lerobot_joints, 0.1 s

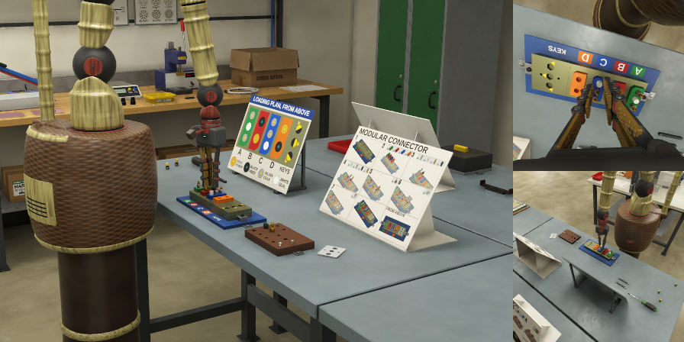R joints 37 6 53 112 0 9 -39, 308 -212 98, 0 0 -100, -3 100 0, 20. Torso joints 413. Base. Camera -1179 -1857 725, 69 67 -26, 70 -72 0
{"j1.pos": 37.4, "j2.pos": 6.0, "j3.pos": 52.7, "j4.pos": 111.9, "j5.pos": -0.3, "j6.pos": 9.0, "j7.pos": -38.9, "grip.pos": 15, "t1.pos": 413.2, "forward.pos": 0.0, "left.pos": 0.0, "turn_left.pos": 0.0}

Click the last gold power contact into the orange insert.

{"j1.pos": 41.6, "j2.pos": 5.1, "j3.pos": 50.1, "j4.pos": 111.7, "j5.pos": -0.1, "j6.pos": 13.1, "j7.pos": -51.5, "grip.pos": 18, "t1.pos": 413.2, "forward.pos": 0.0, "left.pos": 0.0, "turn_left.pos": 0.0}
